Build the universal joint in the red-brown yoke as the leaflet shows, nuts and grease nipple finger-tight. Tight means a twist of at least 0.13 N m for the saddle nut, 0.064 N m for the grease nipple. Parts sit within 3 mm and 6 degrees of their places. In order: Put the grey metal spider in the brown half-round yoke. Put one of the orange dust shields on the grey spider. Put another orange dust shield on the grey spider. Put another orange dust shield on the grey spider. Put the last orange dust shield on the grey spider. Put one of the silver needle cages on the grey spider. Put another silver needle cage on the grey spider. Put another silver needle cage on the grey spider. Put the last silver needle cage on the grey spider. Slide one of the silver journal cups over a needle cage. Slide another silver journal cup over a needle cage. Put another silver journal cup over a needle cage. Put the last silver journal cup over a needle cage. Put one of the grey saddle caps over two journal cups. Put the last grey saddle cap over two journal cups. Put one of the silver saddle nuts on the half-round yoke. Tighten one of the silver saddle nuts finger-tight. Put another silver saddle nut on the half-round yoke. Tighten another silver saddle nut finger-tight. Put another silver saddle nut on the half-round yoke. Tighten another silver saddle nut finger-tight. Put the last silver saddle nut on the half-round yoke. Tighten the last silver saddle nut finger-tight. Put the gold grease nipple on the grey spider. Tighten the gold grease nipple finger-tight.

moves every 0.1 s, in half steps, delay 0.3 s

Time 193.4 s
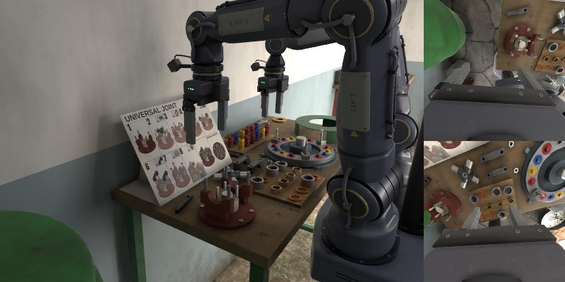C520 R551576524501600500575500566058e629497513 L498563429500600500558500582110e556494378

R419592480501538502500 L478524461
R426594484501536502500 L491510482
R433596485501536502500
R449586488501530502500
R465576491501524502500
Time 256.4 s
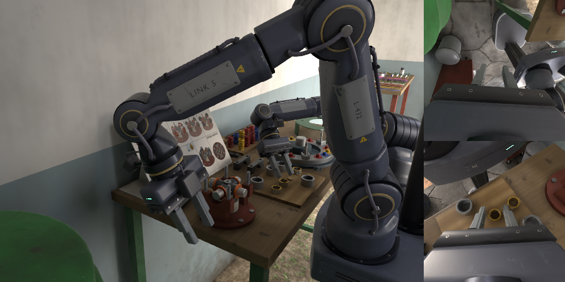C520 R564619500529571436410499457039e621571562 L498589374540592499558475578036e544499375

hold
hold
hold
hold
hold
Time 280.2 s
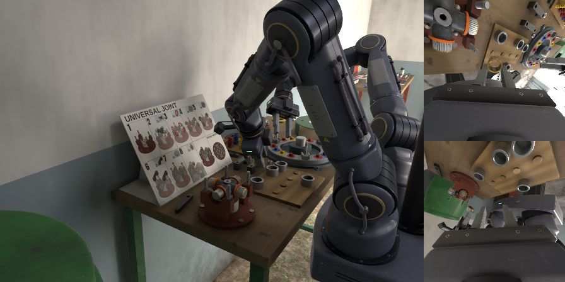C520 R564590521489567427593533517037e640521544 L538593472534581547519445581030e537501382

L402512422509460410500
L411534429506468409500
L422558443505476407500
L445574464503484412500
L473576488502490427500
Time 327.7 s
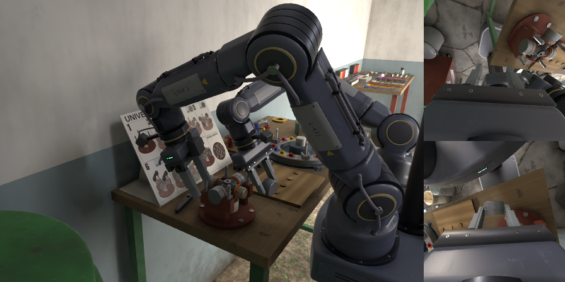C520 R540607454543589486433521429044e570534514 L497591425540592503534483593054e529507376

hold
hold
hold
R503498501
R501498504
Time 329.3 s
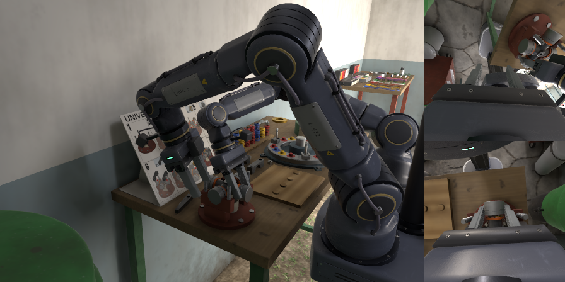C520 R525612456538589474443500418044e566544516 L497591425540592503534483593054e529507376

hold
R499498504501500502510
R499498504501500502506
hold
hold
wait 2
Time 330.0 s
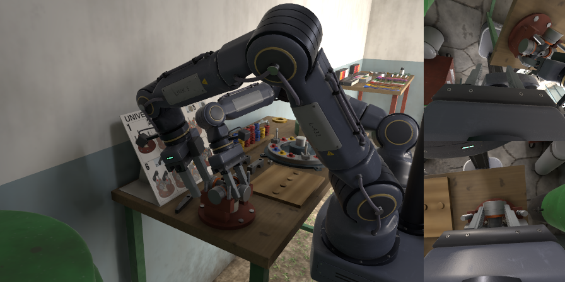C520 R524612456538588473443500418044e565545515 L497591425540592503534483593054e529507376

L502498499
R504494499 L497498491
R504486499 L488498477
R506468498 L475498460
R506452500500502500500 L467498448
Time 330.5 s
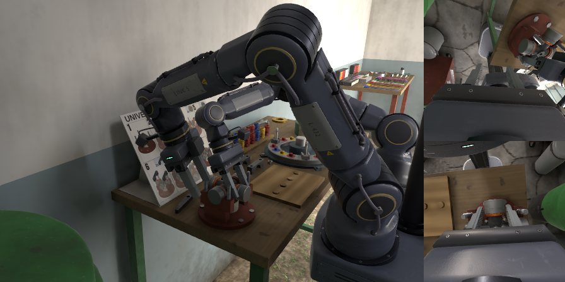C520 R524612457538589473443500418050e565545515 L497591425540592503534483592054e529507376

R507434513506510500500 L471498453
R511424530513520500500e530456513 L480500467
R518430564520536502500 L492498484
R527448594526548501500
R531474618528556501500
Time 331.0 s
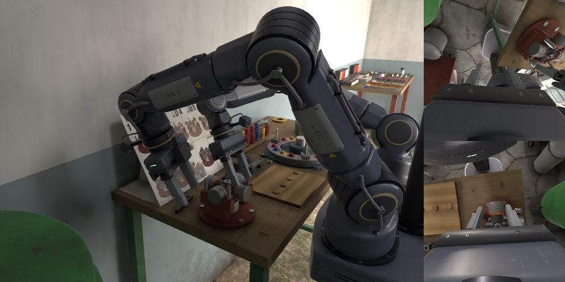C520 R524601458537589474439502421050e568540515 L490591415540592503534482592054e528508374

R534494626528558501500
R535512630527558503500
R535522628527558505500
R533530630525560506500
R533534628522560507500e568482531
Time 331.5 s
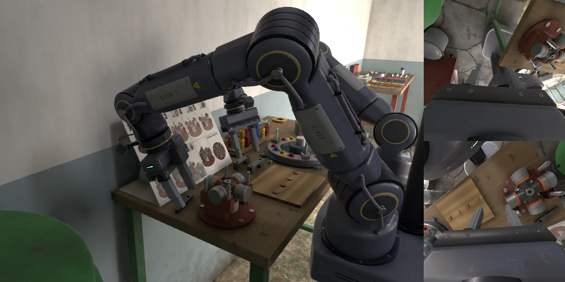C520 R531593484525595481411516458050e585525526 L489591413540592503534483593054e528509373

R535542628520560508500e563488529
R533548622520560510500e555490523
R531556618519562510500
R528562609515560512500
R524568587513550512500
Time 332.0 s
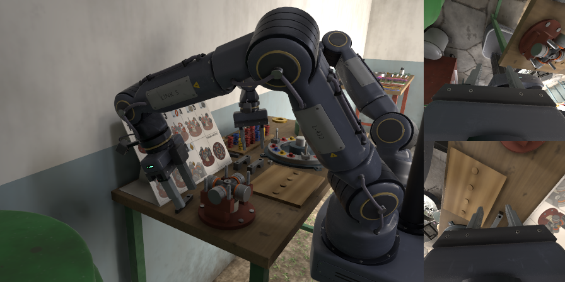C520 R539602517512599491402513513050e604518534 L489591413540592503534483593054e528509373

R517566560510538509500
R509550533506524506500
R505530513
R503512501
R502504499500500500500
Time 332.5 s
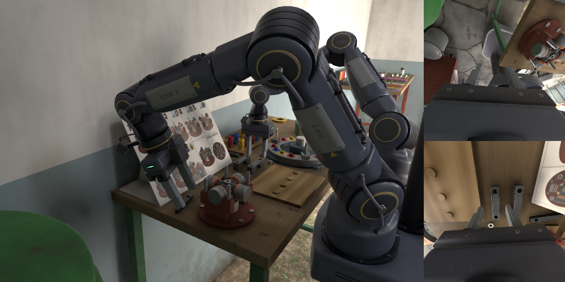C520 R545618540501600499417501555050e612519539 L489591413540592503534483593054e528508373

hold
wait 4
R501498497
hold
hold
hold
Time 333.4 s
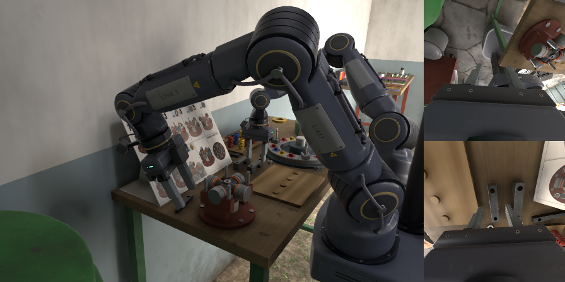C520 R545621541500600500418500557050e611520539 L489591413540592503534483593054e528508373

R502504499500500500482
R502510499
R502518499
R504522499
R504518499
R502512499
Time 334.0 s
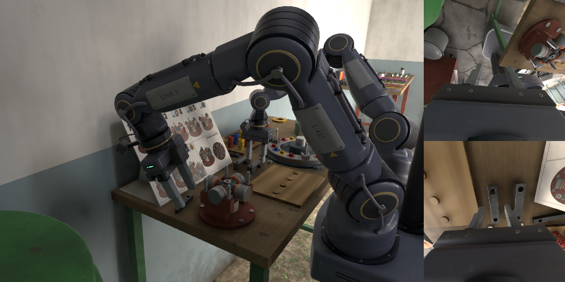C520 R545623540500600500418500557039e611521540 L489591413540592503534483593054e528508373

hold
hold
hold
R502498499500500500468
hold
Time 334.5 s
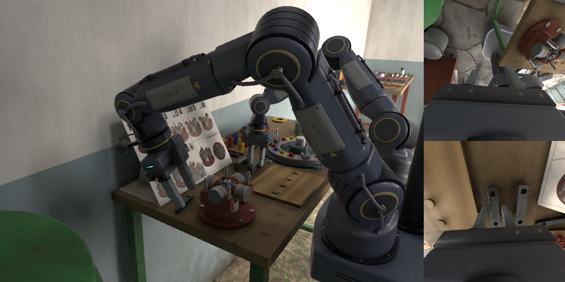C520 R545626540500600500418500557032e609522540 L489591413540592503534483593054e528508373

hold
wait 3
R502494499
R502486499
R501468496501504502500
R498446488500508500500
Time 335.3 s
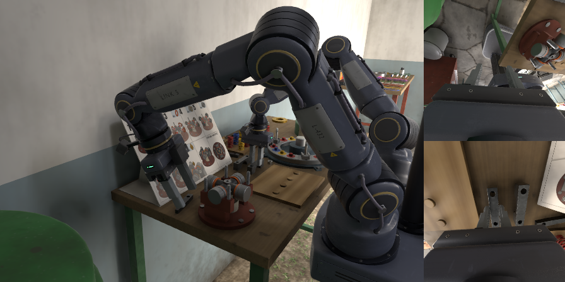C520 R545626540500600500418500557020e609522540 L489591413540592503534483593054e528508373

R489426470500520500500
R476416443500534500500 L502500499
R465416419500546500500
R458420398500554500500
R456432393500556500500e466478453
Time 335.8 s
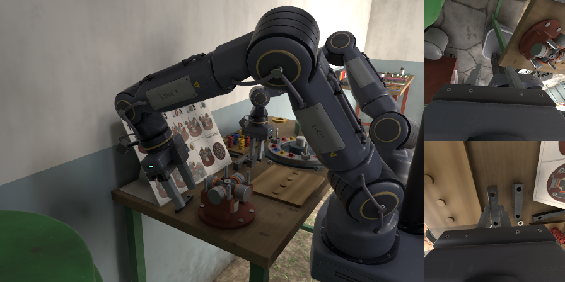C520 R544617538500600500422500563020e611517537 L489591414540592502534483593054e528508373

R453436385500558500500
R452442383500558500500
R452446381500556500500
R452452381498556501500
R449456380499558503500
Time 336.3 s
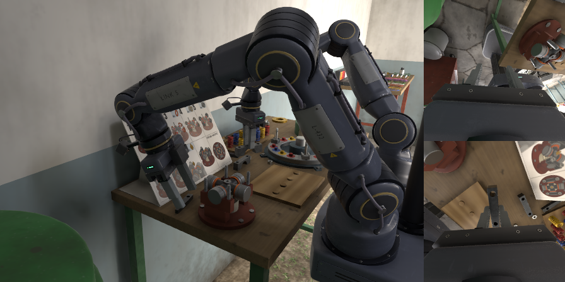C520 R533598513501600500459500591020e605510524 L489591413540592502534483593054e528509374

R448460376501558502500
R450468378500558500500
R450480376498558501500
R452496383500556500500e439526424
R458518400501550502500e444532431
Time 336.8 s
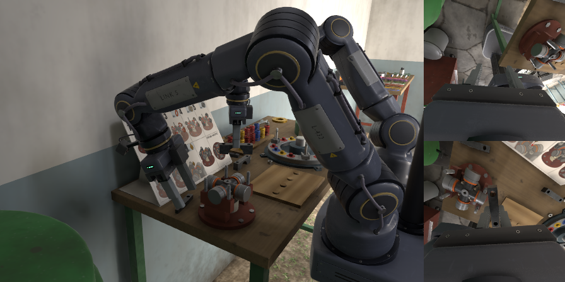C520 R520586482500600500508500600020e591507507 L489591413540592503534483593054e528509374

R470540428501542502500
R483544457499528503500
R496532482498514501500
R501514497
R503504501
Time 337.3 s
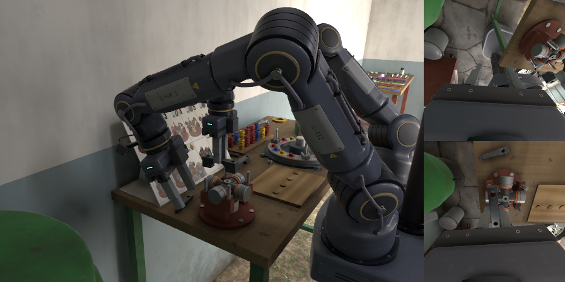C520 R507588454501600501552499585020e577514488 L489591413540592503534483593054e528509374

hold
hold
hold
hold
hold
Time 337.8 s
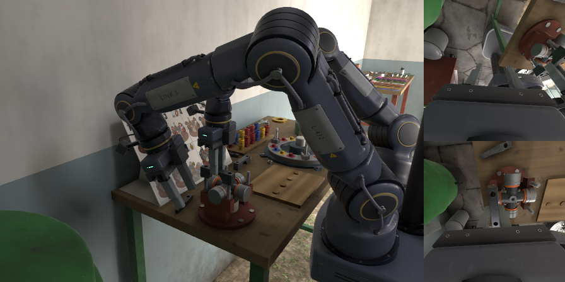C520 R506593452500600500557500582020e575516486 L489591413540592503534483593054e528509374

R505496502
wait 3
R503498501
R503500501
R503502501
R503506501
R503510501501500502500
